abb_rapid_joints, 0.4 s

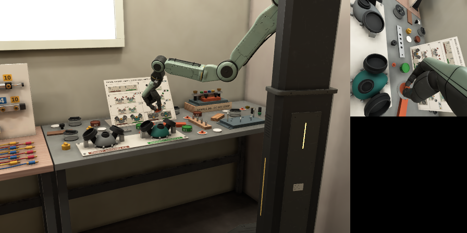R joints -65 29 71 -20 -82 1, 402 527 136, 12 -42 -90, 56 78 -29, 0, tips 19 43 149, 21 70 150, 8 53 79, -14 50 70. Torso joints 793. Base. Camera -1286 729 568, 95 -17 -27, -18 -98 0
MoveAbsJ [-65.1,28.9,71.1,-20.1,-81.8,1.2], vmax, fine, tool0;
g_MoveTo 0.0;
Set_thumb [19.4,42.8,148.7];
Set_index [21.4,70.1,149.9];
Set_middle [8.2,53.3,79.1];
Set_ring [-13.5,50.3,69.7];
Set_torso [792.5];
Set_base [0.0,0.0,0.0];

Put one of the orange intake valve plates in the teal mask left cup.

MoveAbsJ [-70.3,38.9,55.6,-14.8,-81.1,-5.7], vmax, fine, tool0;
Set_thumb [20.4,48.6,146.9];
Set_index [21.6,65.5,148.5];
Set_middle [8.2,53.4,79.1];
Set_ring [-13.5,50.3,69.6];
